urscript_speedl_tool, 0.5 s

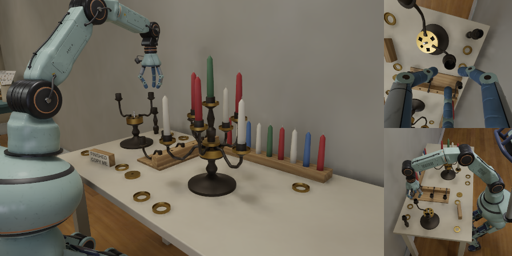R -196 170 1421, -1 100 -1, 89 2 45, 46, tips 0 -31 146, 27 15 147, -27 16 147. Base. Camera 1172, -1 26 96, 100 3 0

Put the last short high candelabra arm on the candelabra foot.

speedl(in_tool([-0.105, 0.065, 0.026, -0.01, -0.01, 1.16]), a=5)
rq_move(172)
set_thumb([0.000, 0.000, 0.000])
set_index([0.000, 0.000, 0.000])
set_middle([0.000, 0.000, 0.000])
set_base([0.000, 0.000, 0.000])
